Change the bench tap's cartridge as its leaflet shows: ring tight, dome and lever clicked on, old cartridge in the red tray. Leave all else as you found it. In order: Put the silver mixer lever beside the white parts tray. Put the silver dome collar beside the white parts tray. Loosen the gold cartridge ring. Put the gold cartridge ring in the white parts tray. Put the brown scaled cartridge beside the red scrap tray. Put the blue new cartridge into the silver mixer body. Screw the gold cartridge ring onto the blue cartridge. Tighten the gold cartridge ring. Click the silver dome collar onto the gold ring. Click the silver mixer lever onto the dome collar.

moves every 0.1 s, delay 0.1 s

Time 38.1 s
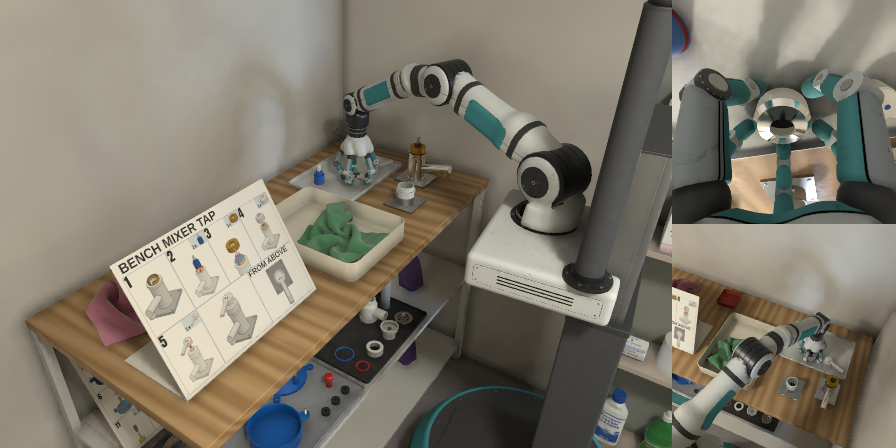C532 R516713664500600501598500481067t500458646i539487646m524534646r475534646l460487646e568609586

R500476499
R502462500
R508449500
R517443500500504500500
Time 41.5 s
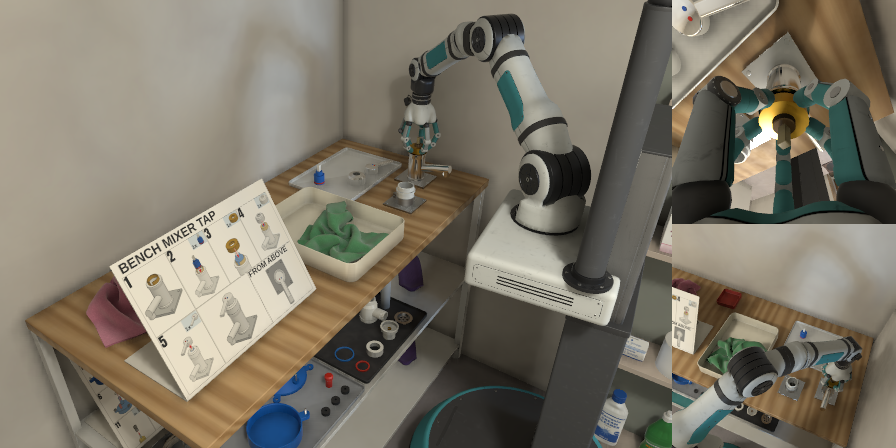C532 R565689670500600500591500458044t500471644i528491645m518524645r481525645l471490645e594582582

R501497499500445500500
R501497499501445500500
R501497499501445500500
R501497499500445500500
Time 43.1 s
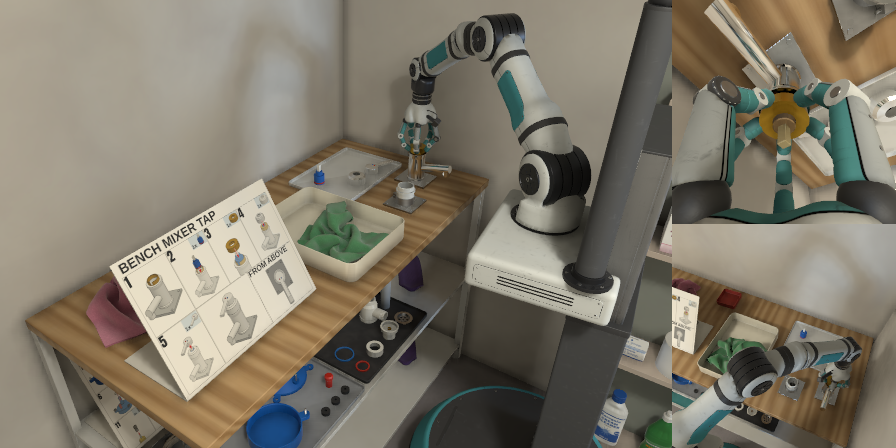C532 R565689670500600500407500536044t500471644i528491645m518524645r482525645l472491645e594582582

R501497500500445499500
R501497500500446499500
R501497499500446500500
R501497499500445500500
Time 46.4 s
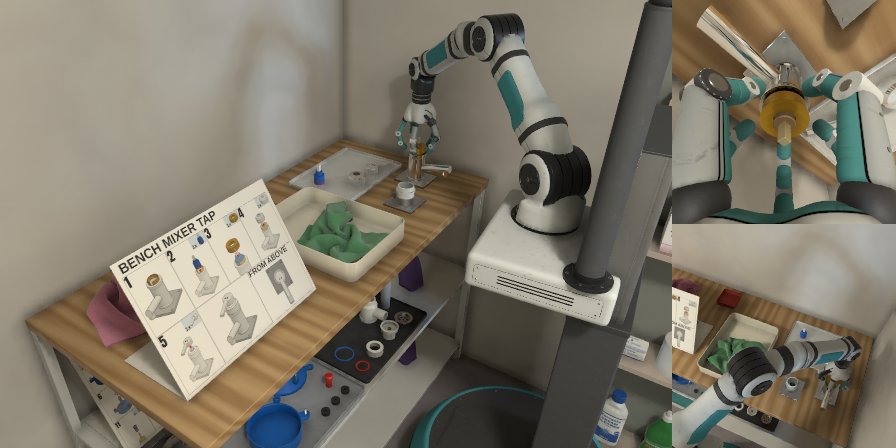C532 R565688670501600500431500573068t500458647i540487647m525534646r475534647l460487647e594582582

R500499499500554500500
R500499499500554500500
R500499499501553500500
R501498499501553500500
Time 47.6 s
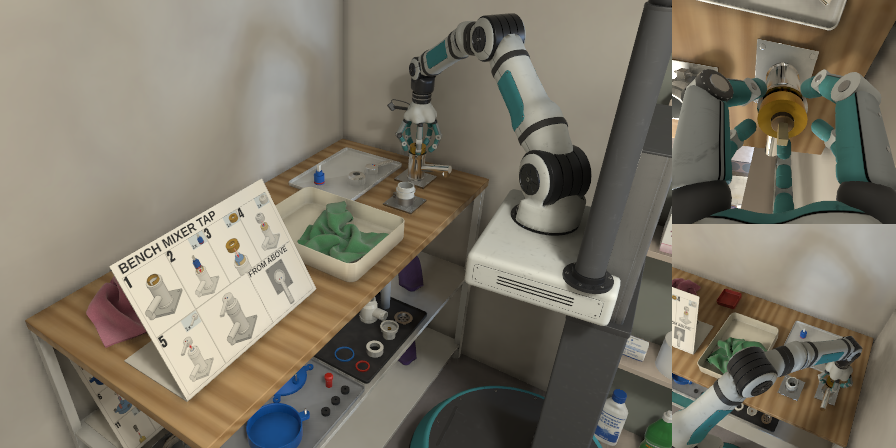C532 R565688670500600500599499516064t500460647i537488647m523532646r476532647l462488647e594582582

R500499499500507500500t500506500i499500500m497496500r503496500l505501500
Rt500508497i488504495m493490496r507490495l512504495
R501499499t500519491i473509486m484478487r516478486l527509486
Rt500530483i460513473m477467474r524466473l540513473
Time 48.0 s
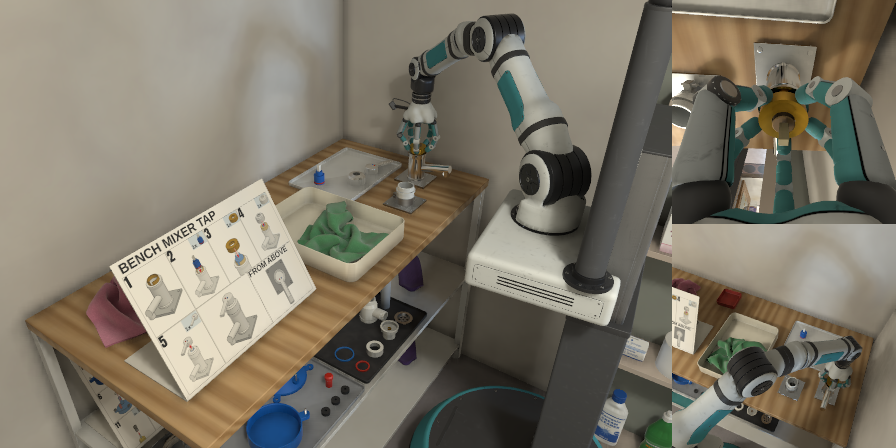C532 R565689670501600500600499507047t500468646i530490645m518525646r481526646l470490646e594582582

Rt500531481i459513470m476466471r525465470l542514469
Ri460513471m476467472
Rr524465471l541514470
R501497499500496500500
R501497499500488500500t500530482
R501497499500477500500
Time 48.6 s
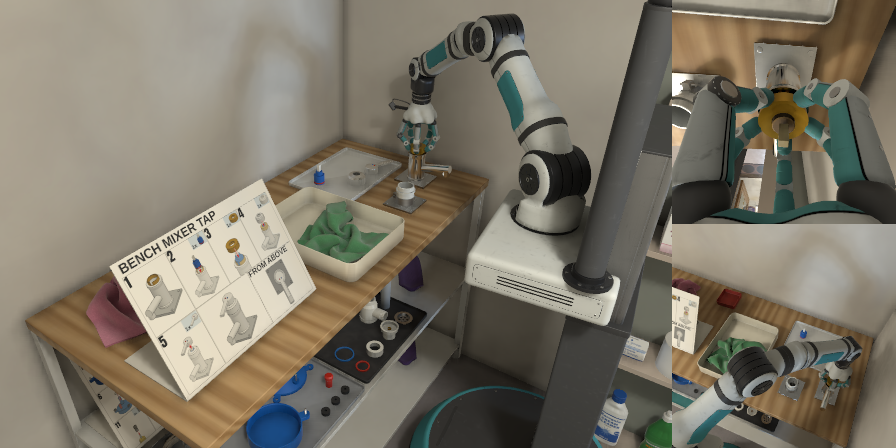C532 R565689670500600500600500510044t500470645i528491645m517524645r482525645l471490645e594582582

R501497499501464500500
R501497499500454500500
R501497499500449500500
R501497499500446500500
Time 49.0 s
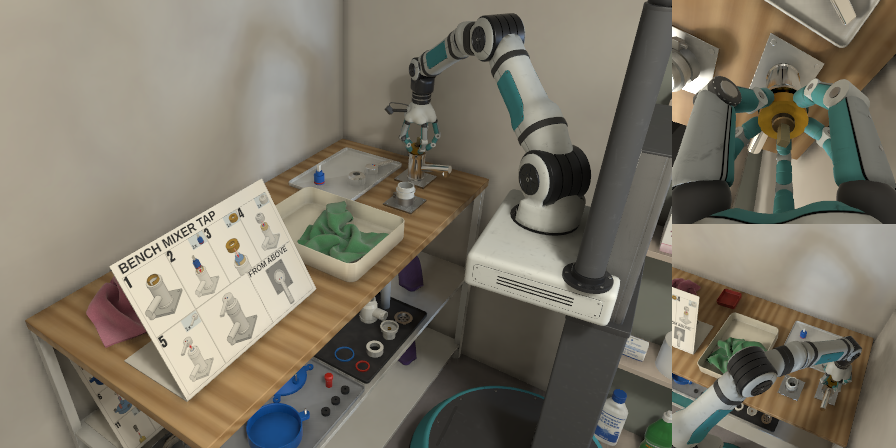C532 R565689670500600500579500562044t500470645i528491645m517524645r482525645l471490645e594582582

R501497499500445500500r524465471l541516470
R501497499500445500500
R501497499500446500500
R501497499500446500500
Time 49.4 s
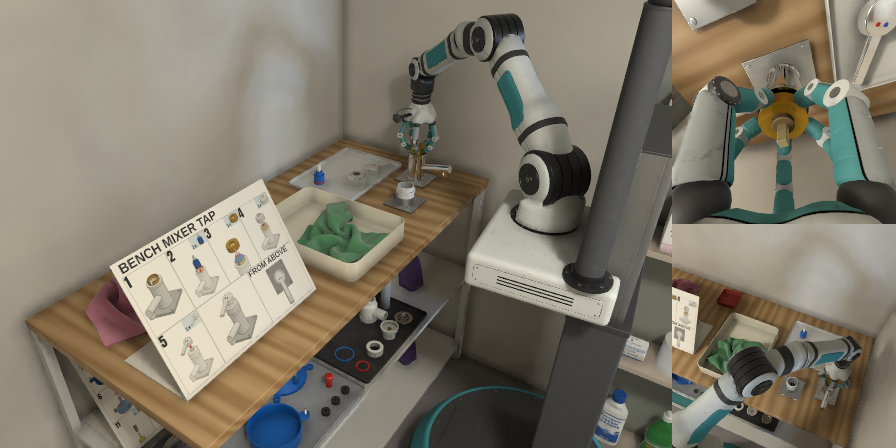C532 R565689670500600500521500598044t500470645i528491645m517524645r482525645l471490645e594582582

R501497499500445500500
R501497499500445500500
R501497499500445500500
R501497499500445500500
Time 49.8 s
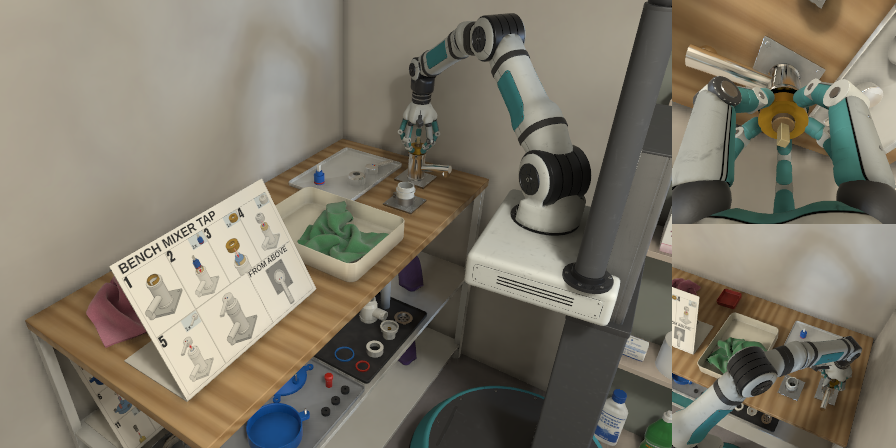C532 R565689670500600500437500578044t500470645i528491645m517524645r482525645l471490645e594582582

R501497499500446500500
R501497499501446499500i460512471r523464472
R501497499501446499500
R501497499500446500500
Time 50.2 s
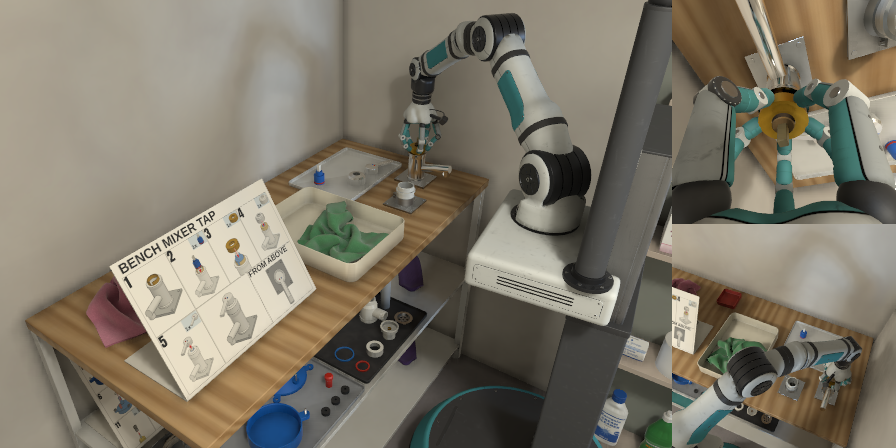C532 R565689670500600501400500509044t500470645i528491645m517524645r482525645l471490645e594582582

R501497499500446500500
R501497499500446499500
R501497499500446499500
R500497499500446500500
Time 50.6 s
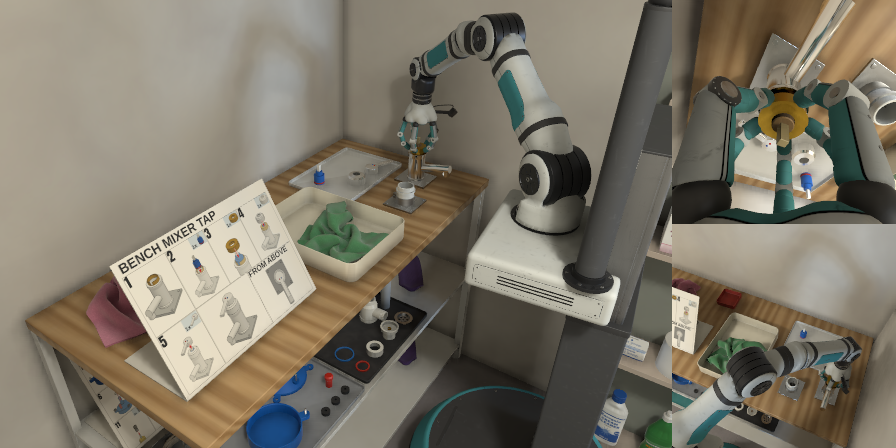C532 R565689670500600500418500443044t500470645i527491645m517524645r482525645l471490645e594582582

R501497499500448500500t500528483i462511473m477468473r522465473l539516472
R501497499500452500500t500527484i463510474m478469475r521466475l538515473
R500497499501460499500t500515494i479506490m487483490r512481490l521509490
R500497499501472500500t500500501i499500500m500499500r501500500l501500500
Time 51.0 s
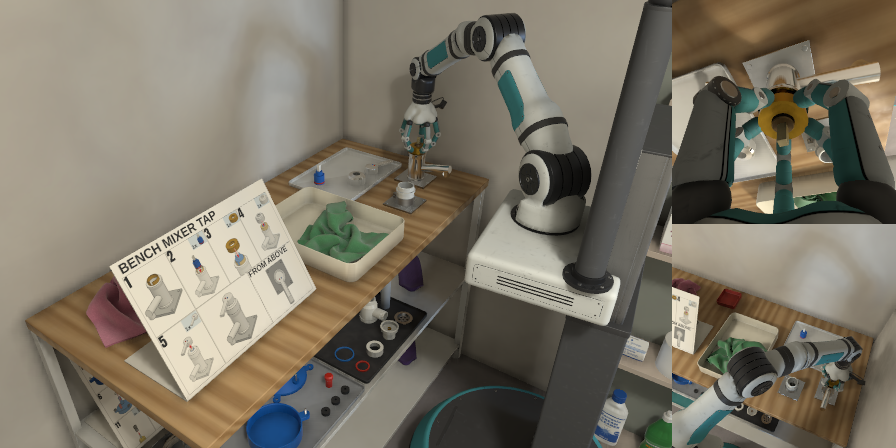C532 R565688670500600500487500401044t500470645i527491645m517524645r482525645l471490645e594582582

R500497499500484500500t500499500i501500500m501500500r501500500l500500501
Rr500501500l500500499
Rt500500499i500500499m500500499l500500499
Rt500500499r500500499l500500499
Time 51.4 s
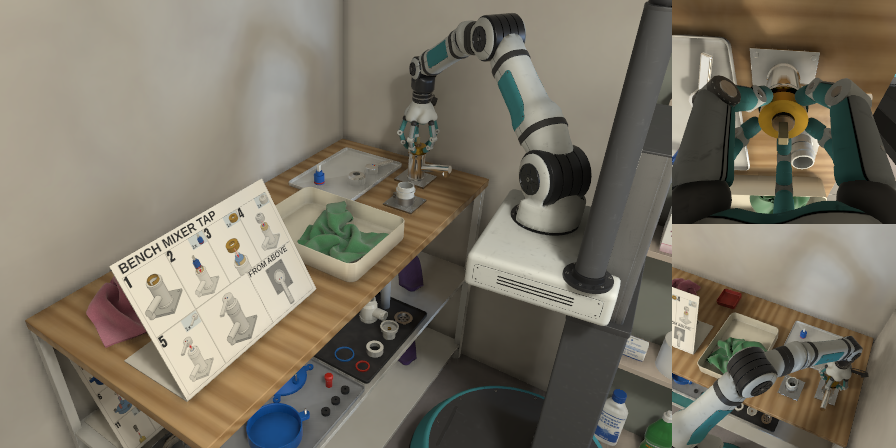C532 R565688670500600500507500400049t500468646i530491646m518526646r481527646l469489646e594582582

Rt500496500i504498500m502503500r497503500l496499500
Rt500490500i509496500m506507500r495507500l491498500
Rt500490501i510496501m507508501r494507500
R501499499500505500500t500494501i507498501m505505501r497505500l495498500
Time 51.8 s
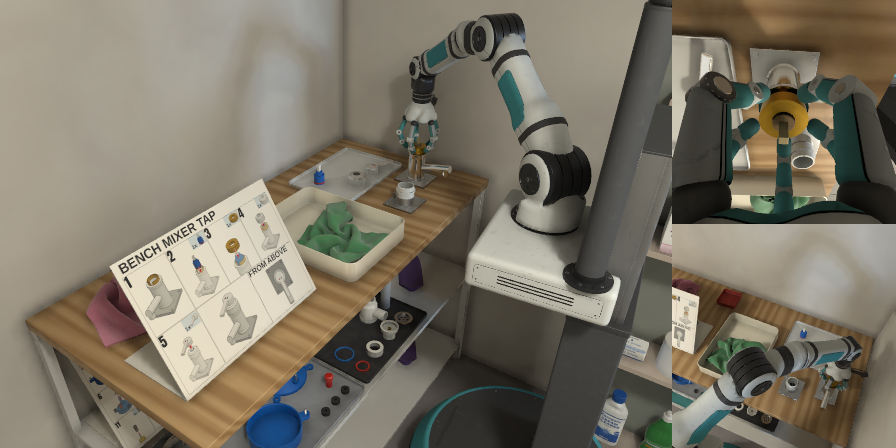C532 R565688670500600500507500400063t500460646i537488646m523532646r477532646l462488646e594582582

R501499499500514500500
R501499499501526500500r500500501
R500499498501538500500
R500499498500546500500
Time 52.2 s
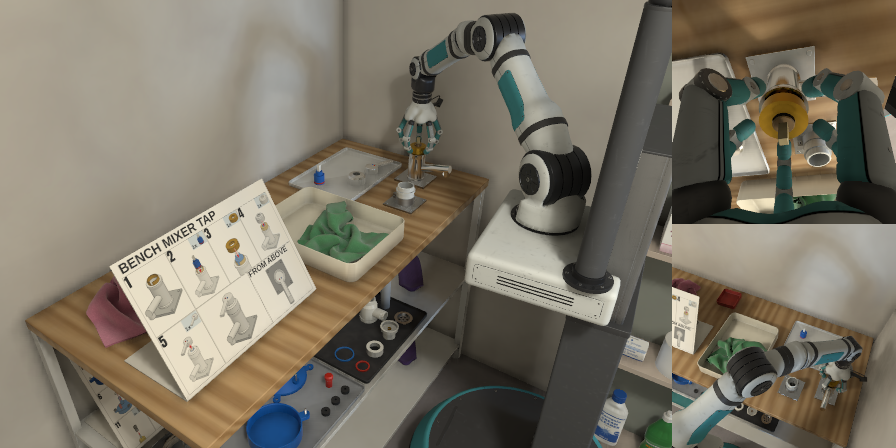C532 R565688670500600501471501404068t500458646i540487646m525534646r475534647l461487646e594582582

R500499499500551500500
R501499499500553500500
R500499499500554501500
R500499499500554501500
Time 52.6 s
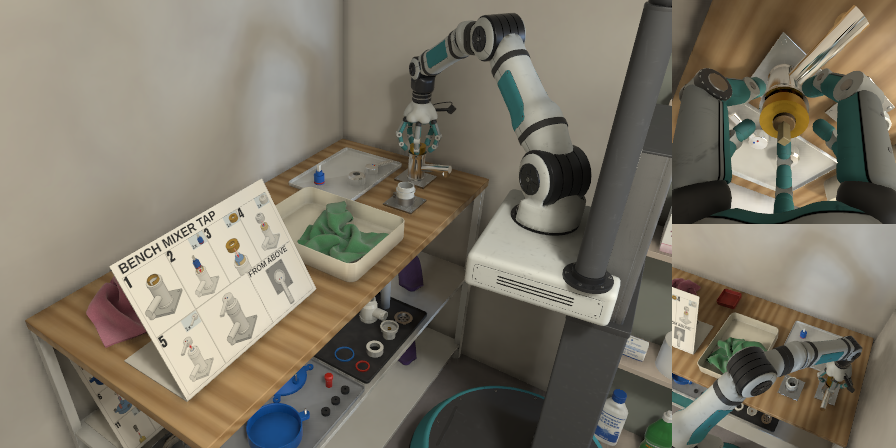C532 R565688670500600500413500451068t500458646i540487646m525534646r475534647l461487646e594582582

R501499499500553500500
R501498499500553500500
R500498499500554500500
R500499499500554500500
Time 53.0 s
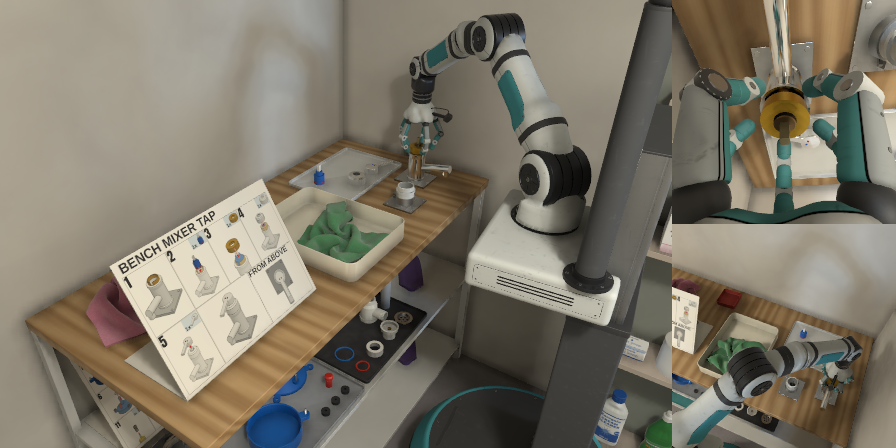C532 R565688670500600500404500528068t500458646i540487646m525534646r475534647l461487646e594582582

R500499499500554500500
R500499499501553500500
R501499499501553500500
R501499499500554500500
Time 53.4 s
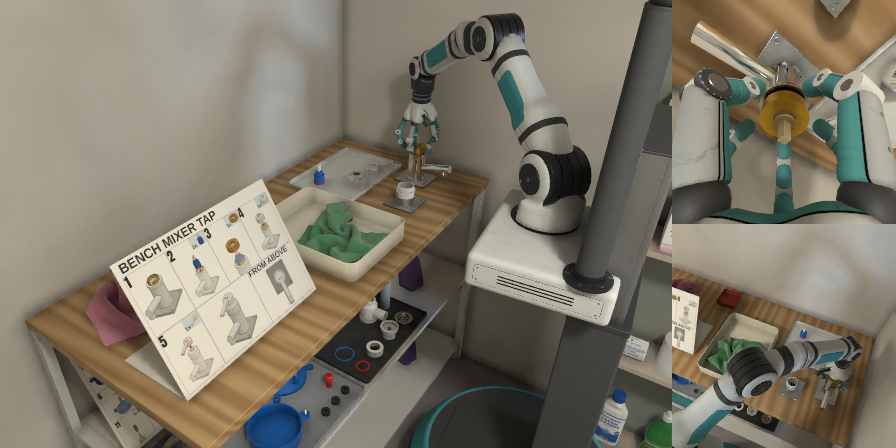C532 R565688670500600501452500588068t500458646i540487646m525534646r475534647l461487646e594582582

R501498499500554501500
R500499499500553501500
R500499499500553500500
R500499499500554500500
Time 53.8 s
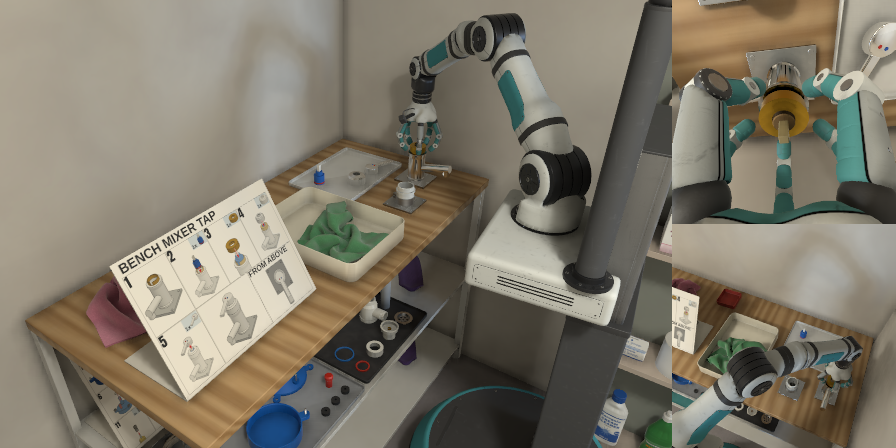C532 R565688670500600500519500598068t500458646i540487646m525534646r475534647l461487646e594582582

R500498499501554500500
R501498498501554500500
R501499498500551500500
R500499499500547501500r501499499
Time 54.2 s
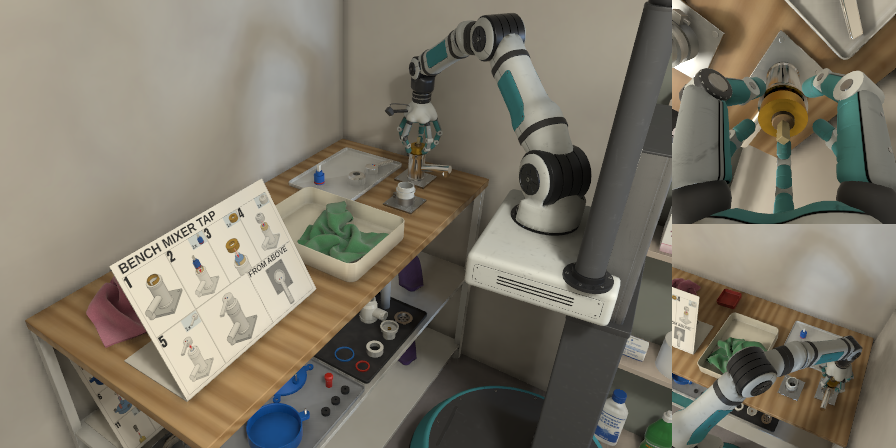C532 R565688670501600500588499548068t500458646i540487646m525534646r475534647l461487646e594582582

R500499499500536500500t500504500i496501500m497497500r503496499l503501500
R501498499500524500500t500507500i493502500m495494500r505493500l506503501
R500499499501514500500t500510500i490503500m494492500r506491500l509504500
R500499499501507500500t500511500i489503500m493491500r506492500l511504500
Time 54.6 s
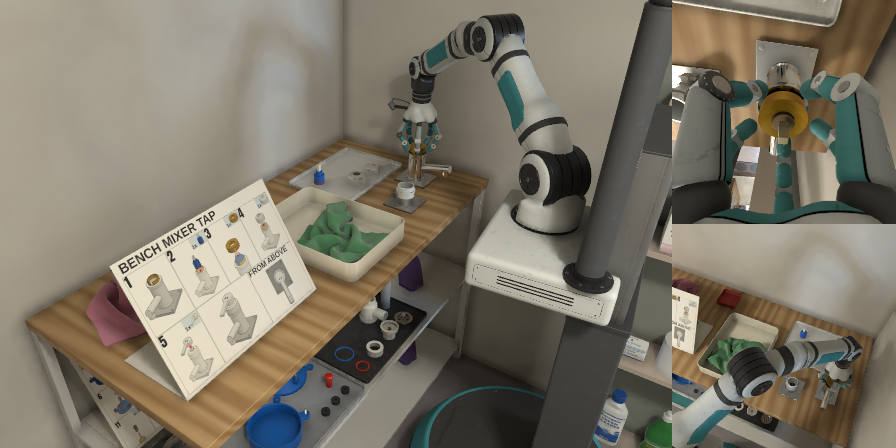C532 R565688670500600500600500510055t500464646i534489646m521529646r479528647l465489647e594582582

R500499499500503500500t500506499i492502498m495494498r505494498l508502498
Rt500515493i479507490m487482490r513482489l521507490
R501499499t500526485i466511477m479471477r522468476l536511477
Rt500531480i461513470m475466470r525464468l541513469
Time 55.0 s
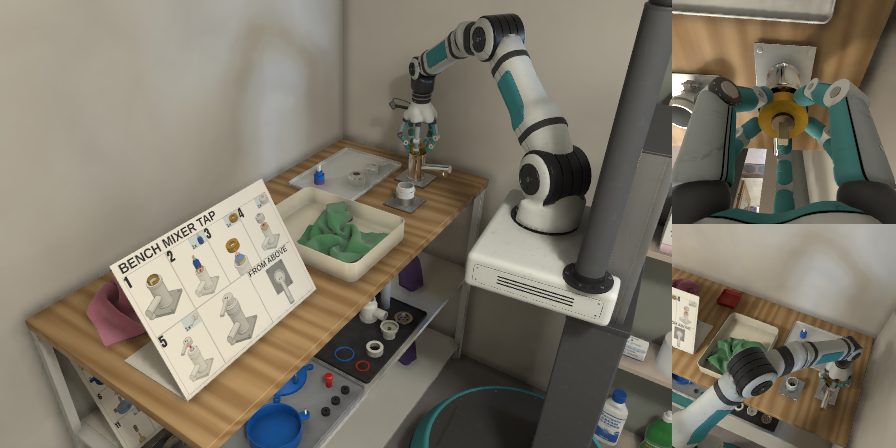C532 R565688670500600500600500507045t500469646i528491645m518524645r482525646l470490646e594582582

Rt500530481i462513471m476467471r524464469l540514470
Ri462512473m476468473r524465470l540514471
R501497499501498500500
R501497499500490500500t500529482r523464470
R501497499500479500500
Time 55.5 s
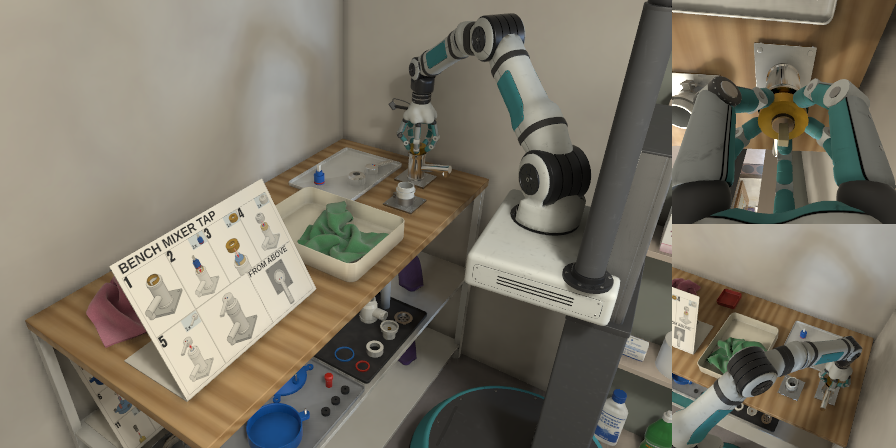C532 R565689670500600500599500513043t500470645i528491645m517524645r483525645l471490645e594582582

R501497499500466500500
R501497499501456500500
R501497499500449500500
R501497499500447500500
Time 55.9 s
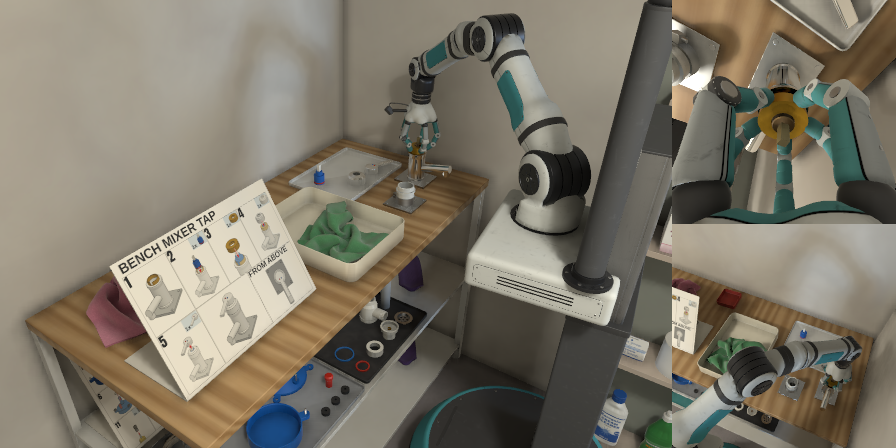C532 R565688670500600500575500566043t500470645i528491645m517523645r483525645l471490645e594582582

R501497499500446500500
R501497499500445500500
R501497499500445500500
R501497499500446500500
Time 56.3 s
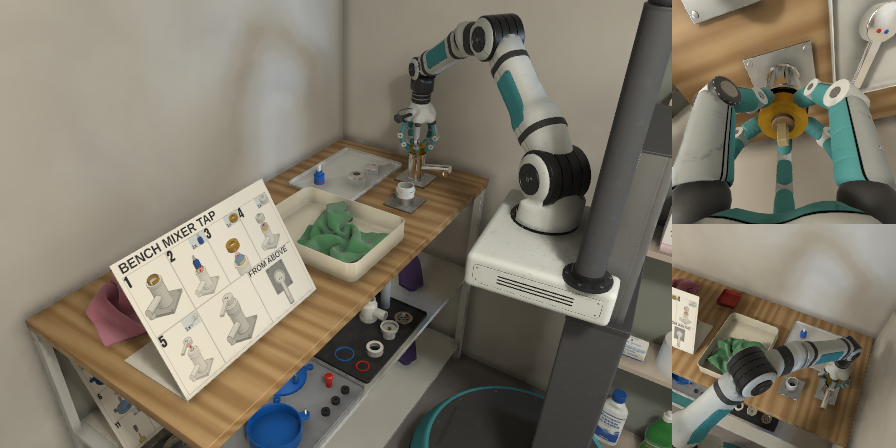C532 R565688670500600500505500600043t500470645i528491645m517523645r483525645l471490645e594582582

R501497499500446500500i463512473r522464470l539515471
R501497499500445500500
R501497499500445500500
R501497500500445500500
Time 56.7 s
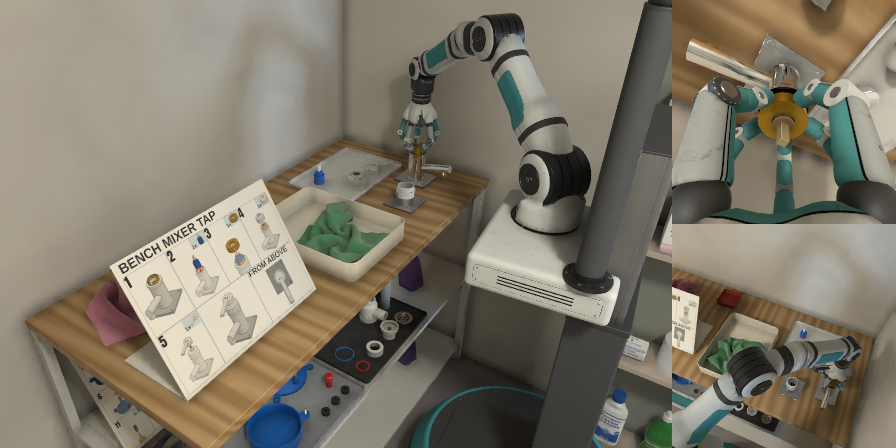C532 R565688670500600500440500580043t500470645i528491645m517524645r483525645l471490645e594582582

R501497500500446500500
R501497500500446500500
R501497500501445499500
R501497500501445499500
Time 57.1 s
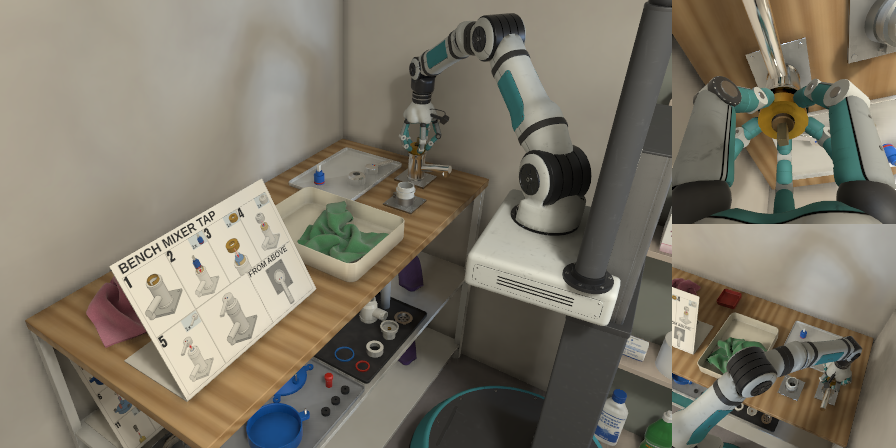C532 R565688670500600500400500503043t500470645i528491645m517524645r483525645l471490645e594582582

R501497500500446500500
R501497500500446500500
R501497500500445500500
R501497500500445499500
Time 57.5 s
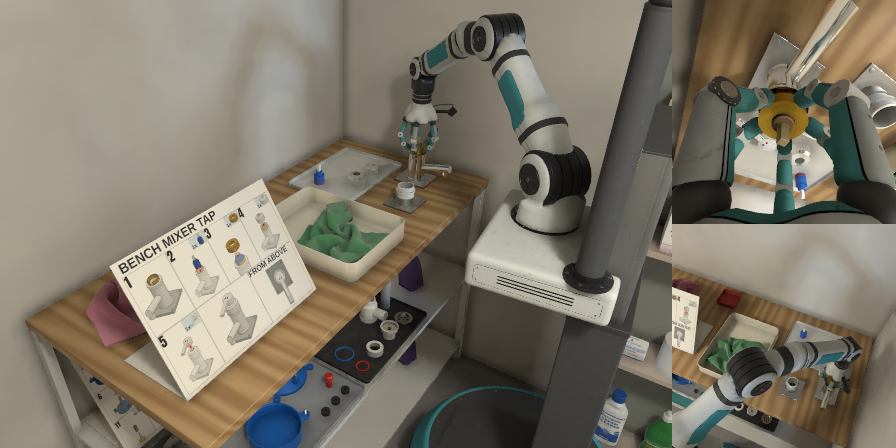C532 R565688670500600500421500439043t500470645i528491645m517524645r483525645l470490645e594582582

R501497500501447499500t500528483i464511475m477469474r521464471l538516472
R500497500501451500500t500527484i465511476m477470475r520464472l537515473
R500497500500458500500t500517491i477507488m485480487r514476486l525510486
R500497500500469500500t500503499i496501499m497496499r503495499l505502499
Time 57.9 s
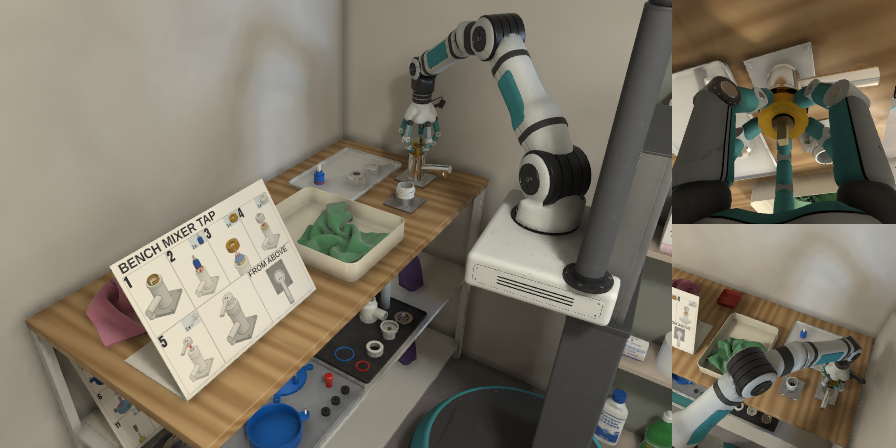C532 R565688670500600500490500401044t500470645i528491645m517524645r482525645l470490645e594582582

R500497500501481500500t500499500i501500500m501500500r501500500l500500501
R500497499501492500500r500500499l499500500
R500498499t500500499m500500499r500500499
Rt500500499i500500499l500500499
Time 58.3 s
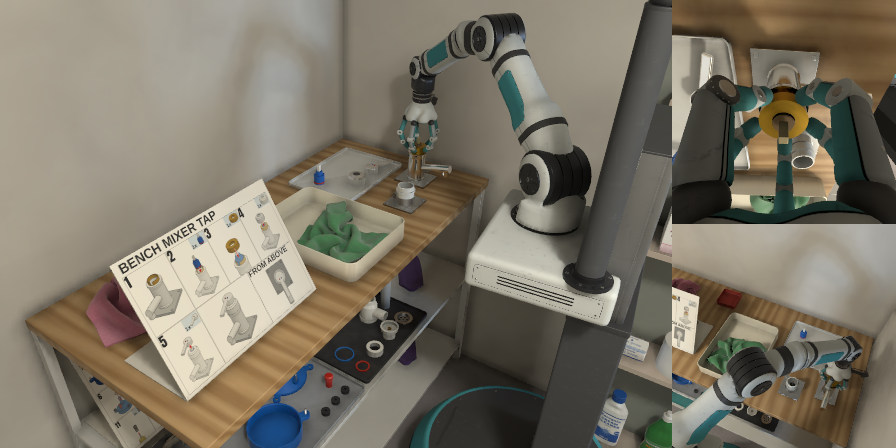C532 R565688670500600500507500400049t500468645i530491645m519526646r481528646l468490646e594582582

Rt500496499i503499499m502502499r498502499l497499499
Rt500490501i509496500m506507500r495506500l492497500
Ri510496501m507509500r493508500
Rt500494502i507497502m505506501r495505501
R501499499500503500500m502503501r498502501
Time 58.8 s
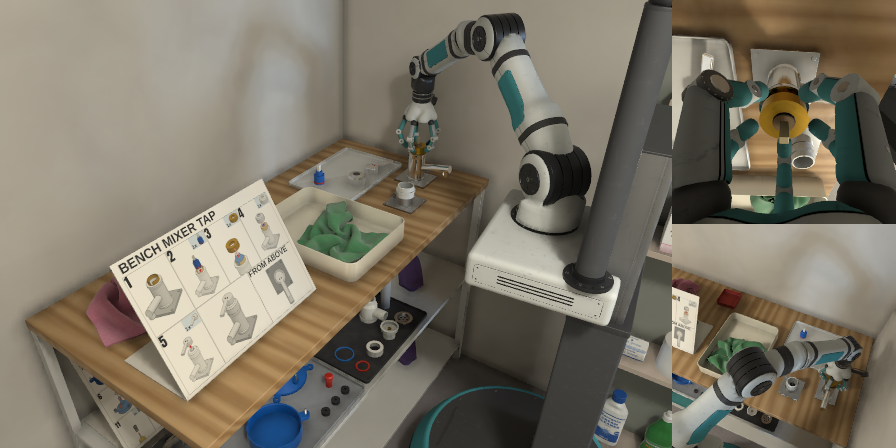C532 R565688670500600500507500400065t500459646i538488645m524533645r476533646l462487646e594582582

R501499499500511500500m500500501l499500501
R501499499500522500500
R500499499500535500500
R500499499500544500500
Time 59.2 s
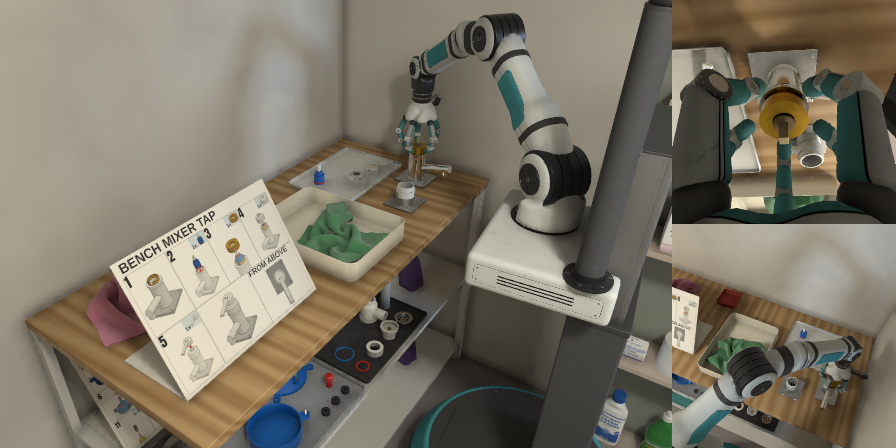C532 R565688670500600500484500401068t500458647i540487647m525534646r475534647l460487647e594582582

R500499498501550500500
R500499498501552500500
R500498499500553500500
R501498499500553501500
